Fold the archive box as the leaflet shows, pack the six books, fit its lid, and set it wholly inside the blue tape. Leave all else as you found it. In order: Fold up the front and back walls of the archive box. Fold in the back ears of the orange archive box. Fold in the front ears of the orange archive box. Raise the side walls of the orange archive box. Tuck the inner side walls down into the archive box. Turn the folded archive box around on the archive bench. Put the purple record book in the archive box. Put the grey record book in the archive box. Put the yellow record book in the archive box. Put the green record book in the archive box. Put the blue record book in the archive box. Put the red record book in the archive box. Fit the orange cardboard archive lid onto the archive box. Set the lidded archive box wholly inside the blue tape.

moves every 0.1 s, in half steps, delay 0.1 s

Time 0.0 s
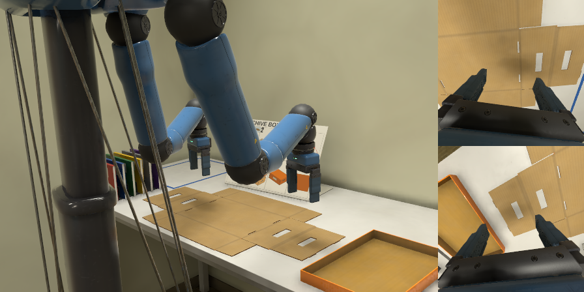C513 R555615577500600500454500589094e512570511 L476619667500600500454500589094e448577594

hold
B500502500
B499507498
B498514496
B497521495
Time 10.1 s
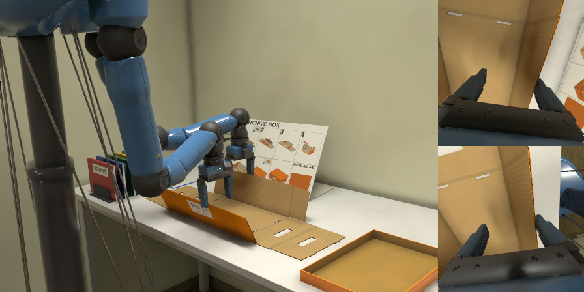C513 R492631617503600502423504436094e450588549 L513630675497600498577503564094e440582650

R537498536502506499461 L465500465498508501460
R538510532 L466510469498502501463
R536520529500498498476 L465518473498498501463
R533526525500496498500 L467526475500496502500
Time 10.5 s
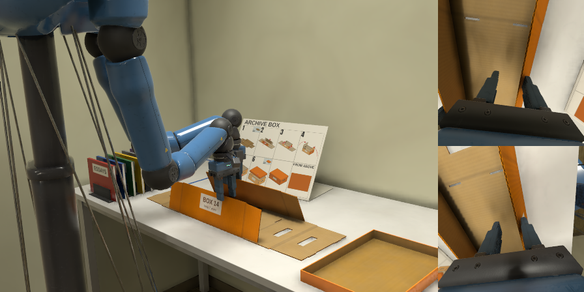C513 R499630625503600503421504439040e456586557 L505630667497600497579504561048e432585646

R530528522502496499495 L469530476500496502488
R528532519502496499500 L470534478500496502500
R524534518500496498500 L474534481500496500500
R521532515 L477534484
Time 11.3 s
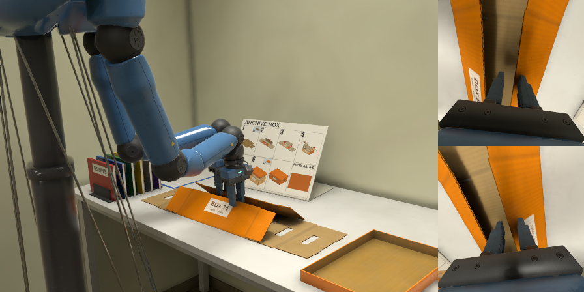C513 R508638631503600503424504435034e462582564 L497637661499600498576503565034e422588642

R462456462500496498504 L538460540499496506504
R446458450500494500500 L550458549499496504500
R438468442 L557468555500496502500
R434476434500498500500 L561476562
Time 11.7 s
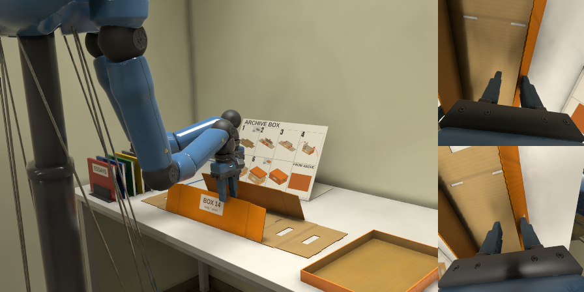C513 R499630623504600504426505432038e456586556 L506630670496600496574506567038e432585646

R441476436500498498500 L563480563502500499500
R487462460506500491500 L542482541505500495500
R540448481512504486500 L517480516509500490500
R582464485510506492500 L503480503511500488500
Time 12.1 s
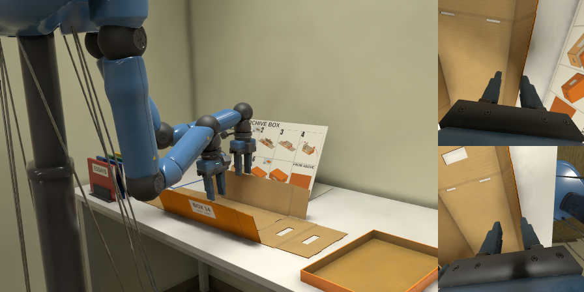C513 R493623612509599508427511433038e447589544 L517626680498600498573503568038e444580652

R609490481502506499500 L502482500511500488500
R623502478500506500500 L503484505511500490500
R625504479500506502500 L502486507508502492500
R625504479500506502500 L502490507506504493500
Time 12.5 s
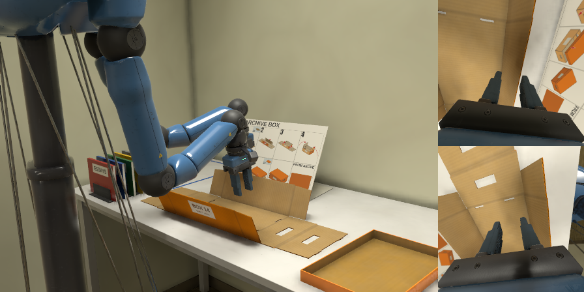C513 R517620608510599510424515437038e454588548 L517622681506600506573491567038e441581650

R625504479498508500500 L502494511505506495500
R623502478498508500500 L499496512505508497500
R623502478500506500500 L499500514502508499500
R625502479500506500500 L498504518502510500500
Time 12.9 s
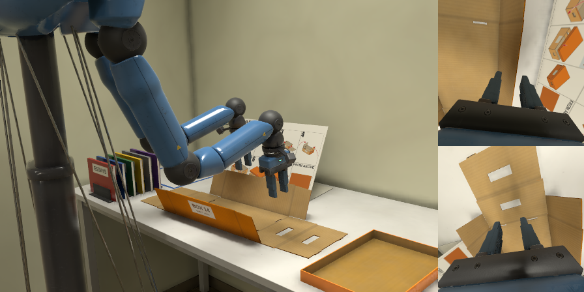C513 R544621603509599509421513440038e471583555 L517620683510599509576486563038e439582650

R625504479500506500500 L497506520501512502500
R624504481498508500500 L497508520500512502500
R616502481498508500500 L497508520500512502500
R571498488500504500500 L497504512500508502500
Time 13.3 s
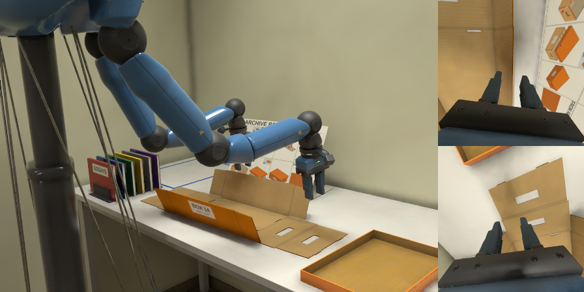C513 R571623598509599508418512445038e491572559 L517622687510599508582487556038e439582651

L499500504
hold
hold
R498500500
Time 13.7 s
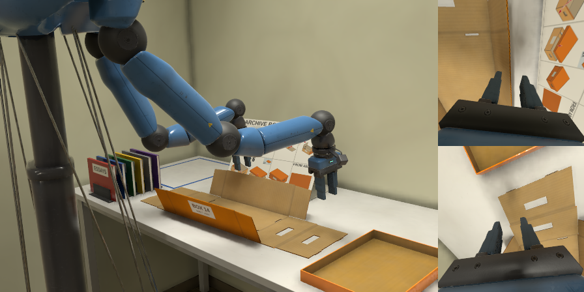C513 R577622596509599508417512445038e498566560 L517622688509599508583488554038e440582652

hold
R502502500
R502502500 L502500499
hold
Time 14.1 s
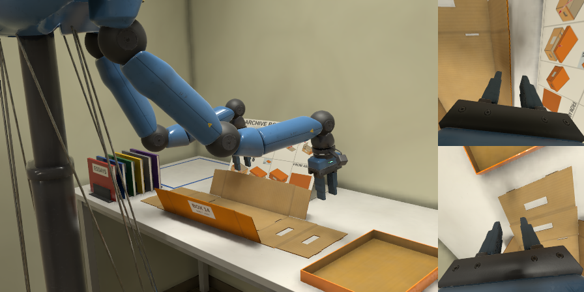C513 R577623596509599508417512445038e498566560 L517622688509599508583488554038e440582652

hold
hold
B500499505
B500498518
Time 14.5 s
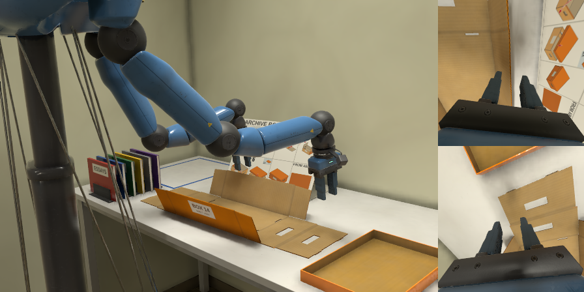C513 R577623597509599508417512445038e498566560 L517622688509599508583488554038e440581652

B501497535
B501497550
B502496558
B502496559
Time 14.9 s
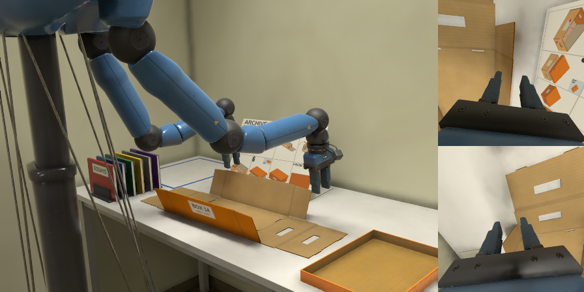C513 R575623616508599509424512436038e501566568 L504622699508599509576488564038e434581654

B501496552
B500497539
B500498521
hold
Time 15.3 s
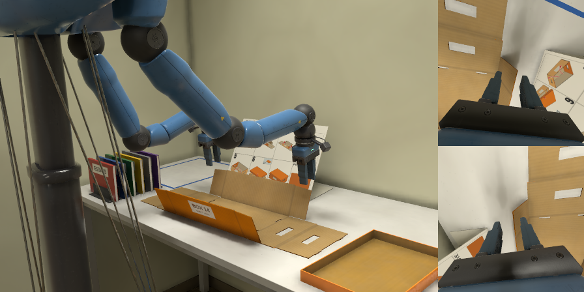C513 R569623637507599510433512426038e502566582 L488623711507599510567488573038e423582656

hold
hold
hold
hold
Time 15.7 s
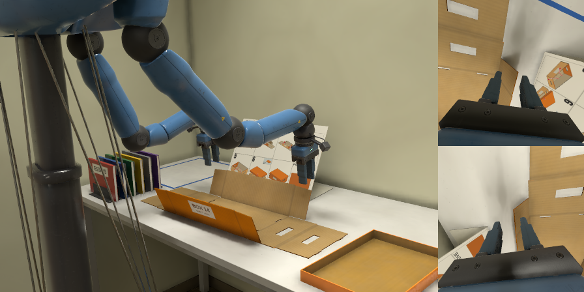C513 R569623638506599510434512426038e502566583 L487622711507599510566488574038e422582656

hold
hold
R500504498498502501500 L502504500498502501500
R501526488488506507500 L517526504488506507500
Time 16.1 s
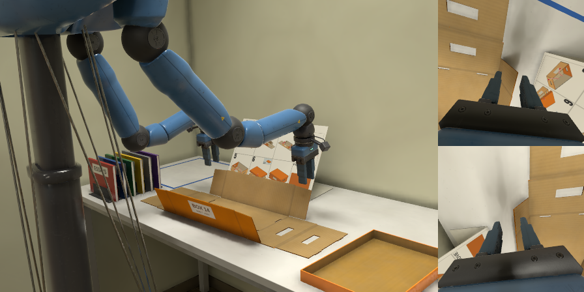C513 R569623638506599510434512426038e502566583 L487622711507599510566488574038e422581657

R501546480481510512500 L531548509481510512500
R502546484486508509500 L523548508486508509500
R501534494495504503462 L506536501495504503462
R494514492 L494516492
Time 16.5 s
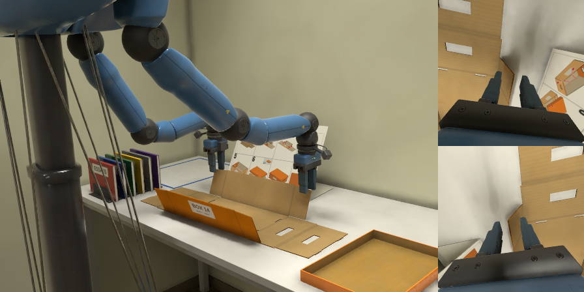C513 R569632635500600500430500429038e507561586 L492632712500600500571500571038e429577662

R485500486 L487498487
R480496481 L480494479
R477498476500502500500 L475498475500498500500
R472500471500512502500 L472500471500488502500
